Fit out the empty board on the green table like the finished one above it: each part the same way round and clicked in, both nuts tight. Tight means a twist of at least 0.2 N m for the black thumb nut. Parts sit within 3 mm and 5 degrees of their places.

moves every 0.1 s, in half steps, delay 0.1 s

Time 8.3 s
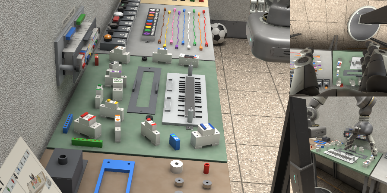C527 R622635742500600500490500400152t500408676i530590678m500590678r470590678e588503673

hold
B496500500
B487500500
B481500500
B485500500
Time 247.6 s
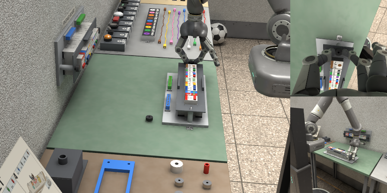C527 R552681708500600500600500499017t500479675i530604672m500519677r470604672e578532656

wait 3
R500496500
hold
hold
R500496500500524500500
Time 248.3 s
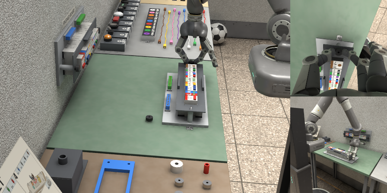C527 R552681708500600500600500499017t500479675i530599675m500519677r470598675e578532656

R500496500500544500500
R500496500502540500500
R500496500502530500500
R500496500500518502500
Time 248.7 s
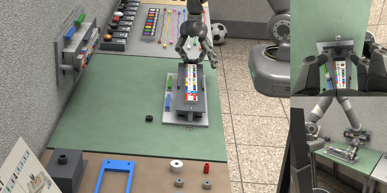C527 R552681708501600500597499476017t500479675i530599675m500519677r470598675e576533654

hold
hold
hold
hold
hold
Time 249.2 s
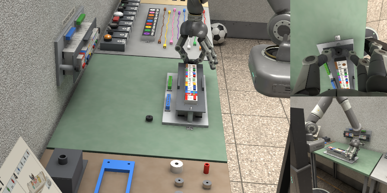C527 R552681708500600500595500470017t500479675i530599675m500519677r470598675e575533654

R500496498
R500496498500502500500
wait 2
R500496498500528500500
R500496498500552500500
R500496500500548500500
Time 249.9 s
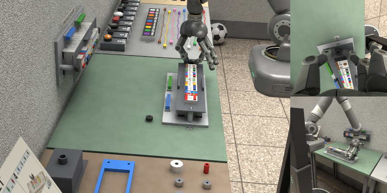C527 R552681708501600500590500457017t500479675i530599675m500519677r470598675e575533653

R500496500500536500500
R500496500500520500500
hold
hold
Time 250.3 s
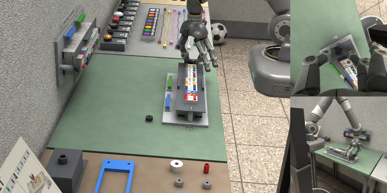C527 R552681708501600500580499439017t500478675i530599675m500519677r470598675e572534651

Rt500516494m500475490
Rt500501500m500499500
Rt500498500m500501500
Rt500497499m500502499
Rt500497499m500502499
Rt500495500i500507496m500505500r500508496
